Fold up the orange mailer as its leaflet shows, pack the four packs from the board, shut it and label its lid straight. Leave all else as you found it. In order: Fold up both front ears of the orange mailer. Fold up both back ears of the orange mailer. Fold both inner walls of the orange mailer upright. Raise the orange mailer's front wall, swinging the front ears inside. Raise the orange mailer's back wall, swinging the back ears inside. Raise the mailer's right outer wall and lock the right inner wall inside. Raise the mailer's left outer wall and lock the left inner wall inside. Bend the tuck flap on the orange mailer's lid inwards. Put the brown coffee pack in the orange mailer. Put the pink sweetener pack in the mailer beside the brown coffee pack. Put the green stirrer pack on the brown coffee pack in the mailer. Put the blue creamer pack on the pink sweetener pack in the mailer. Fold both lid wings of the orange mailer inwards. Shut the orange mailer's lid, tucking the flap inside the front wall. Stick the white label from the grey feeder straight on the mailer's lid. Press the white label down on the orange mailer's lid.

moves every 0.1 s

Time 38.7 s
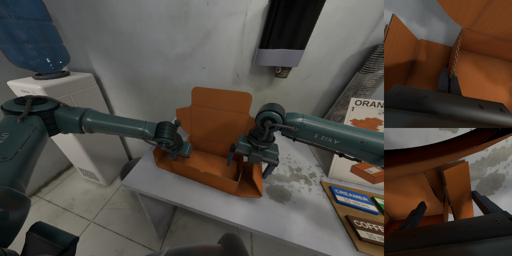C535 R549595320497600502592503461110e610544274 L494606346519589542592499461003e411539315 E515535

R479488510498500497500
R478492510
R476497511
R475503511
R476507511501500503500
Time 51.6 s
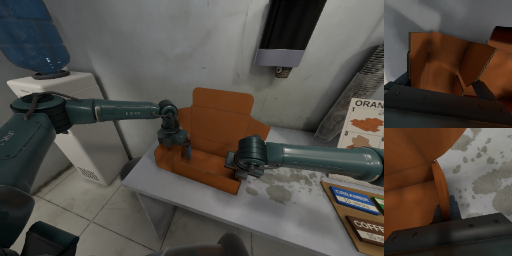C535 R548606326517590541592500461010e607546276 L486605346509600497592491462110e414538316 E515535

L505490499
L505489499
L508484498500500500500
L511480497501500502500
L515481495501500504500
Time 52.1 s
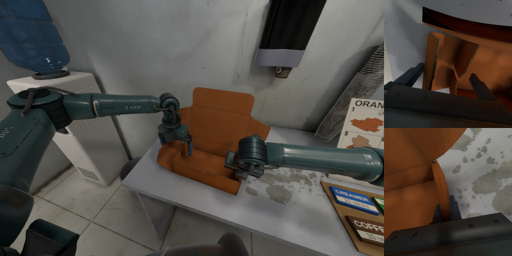C535 R548606326517590541592500461010e607546276 L487599346508600497592492463110e416535317 E515535

L517483494502500505500
L519485494502500504500
L520488493501501503500e519488505
L522493492
L524497492
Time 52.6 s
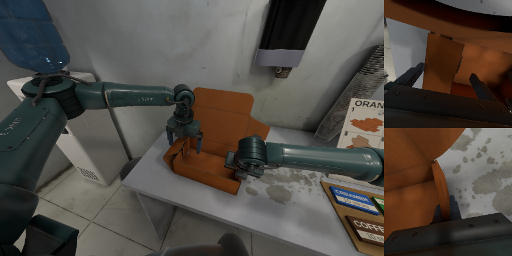C535 R548607326517590541592500461010e607546276 L496591342499600501593502462110e425529319 E515535

L526502491
L525507492498500497500
L517507495496501491500
L508506498493501484500
L502504501492501480500
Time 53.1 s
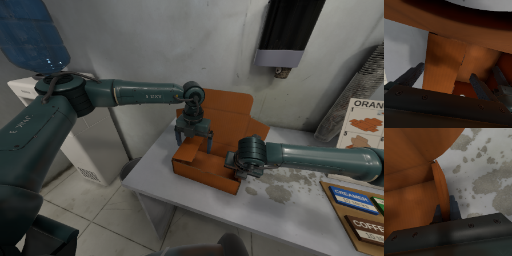C535 R548607326517590541592500461010e607547277 L504589339505600498593494463110e429529321 E515535

L501499502492501479500
L500498502491501479500
L499493501492500480500
L498492501493500482500
L497493502493500484487
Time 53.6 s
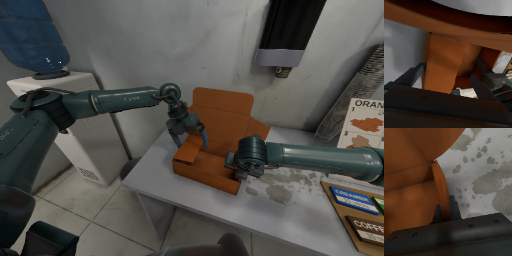C535 R548607326517590541592500461010e607546276 L504586339538591485584459465110e414537316 E515535

L496498503495500489500
L495502503498500496475
L496504502
L497505502500500500480
L497505502
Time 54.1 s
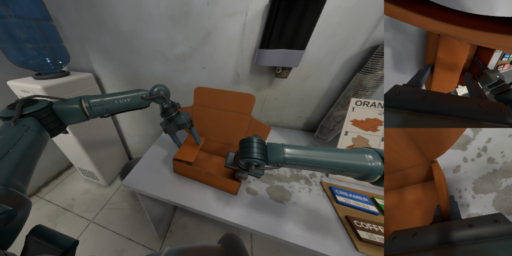C535 R548607326516590541592501462010e608546276 L500586340546587482581451467076e409540314 E515535

L498505502499500499482
L497505502e497499498
L497505502499501499483
L497505502
L498505501
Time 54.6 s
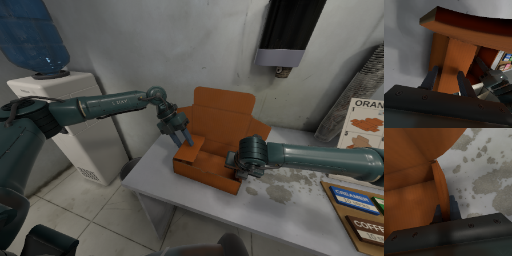C535 R548606326516590541592501462010e608546276 L497588342546587481580450467047e408541313 E515535

L499504501500500500500
L500503501500500501500
L501504501502500507500
L502505501505500513500
L502506500506500516500
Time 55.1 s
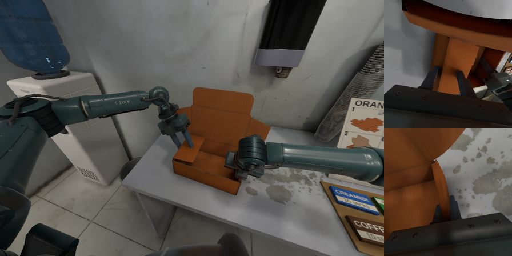C535 R548606326517590541592500461010e607546276 L497589342538591484584459465046e410539314 E515535

L501507501507500517494
L501507501507500517500
L501508501506500516500
L501513501506500515500
L499520501505500513491
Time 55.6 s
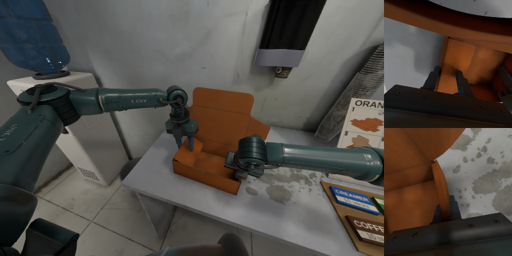C535 R548606326517590541592500461010e607546276 L497593342510599496592489462041e421533319 E515535

L497523502503500509500e512499504
L498524501501500505500
L498517501500500502500
L499508501
L500502501500500500500
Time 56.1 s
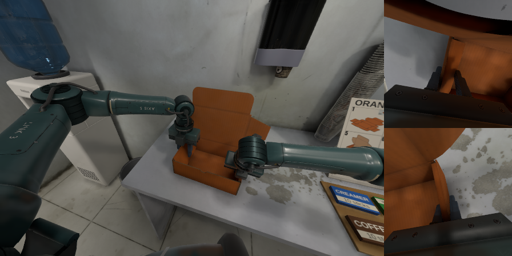C535 R548606326517590541592500461010e607546276 L495600342500600500593500462032e424534320 E515535

hold
L500501502501500500506
L499503505508501501500
L497505508515502502500
L497505509519502502500
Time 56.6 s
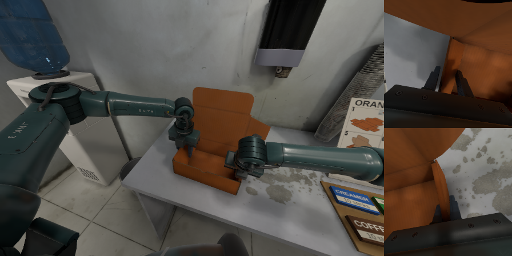C535 R548606326517590541592500461010e607546276 L495601343499599511592505461038e424533320 E515535

L497505509519502502500
L496506510519502502500
L495507511520502502500
L495508512520502502500
L495508512518502503500
